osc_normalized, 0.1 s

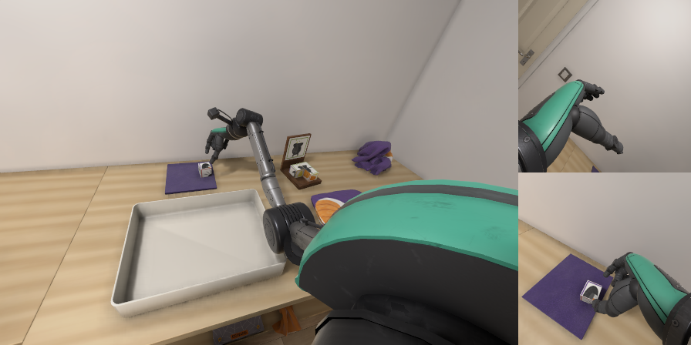R 641 -439 890, 15 38 -91, 93 -36 1, 32, tips 15 15 124, 15 79 125, 6 44 74, -10 40 65, -22 39 59. L 555 212 1337, 27 -96 3, -94 -28 -19, 96, tips 15 12 123, 21 -106 124, 4 -106 125, -13 -107 122, -28 -104 102. Base. Head -48 31. Camera 127 -67 1287, 49 -64 -59, -74 -66 11

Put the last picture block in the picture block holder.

[-0.004, -0.012, -0.022, 0.176, -0.067, 0.001, 0.34, 0.000, 0.000, 0.000, 0.000, 0.000, 0.000, 0.000, 0.000, 0.000, 0.000, 0.000, 0.000, 0.000, 0.000, 0.000, 0.000, 0.000, 0.000, 0.000, 0.000, 0.000, -1.00, 0.000, 0.000, 0.000, 0.000, 0.000, 0.000, 0.000, 0.000, 0.000, 0.000, 0.000, 0.000, 0.000, 0.000, 0.000, 0.000, 0.000, 0.000, 0.000, 0.000]
